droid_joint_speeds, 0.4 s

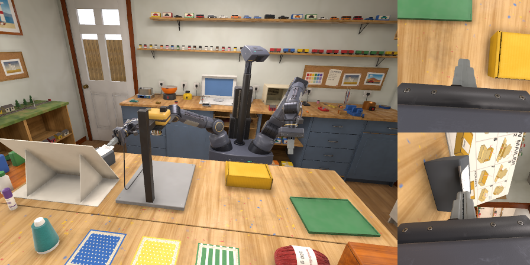R joints 52 51 -52 53 -59 -76 -18, 432 -808 83, 96 -21 -19, 19 -4 98, 0. L joints -16 9 0 101 -34 50 29, 501 189 159, 49 0 -87, 1 -100 0, 0. Torso joints 404. Base. Camera 1434 -185 627, -92 -9 -39, -11 99 3

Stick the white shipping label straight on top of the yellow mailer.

[0.04, -0.20, 0.17, 0.02, -0.24, 0.05, 0.07, 1.00, 0.00, 0.00, 0.00, 0.00, 0.00, 0.00, 0.00, 1.00, 0.000, 0.001, 0.000, 0.005]
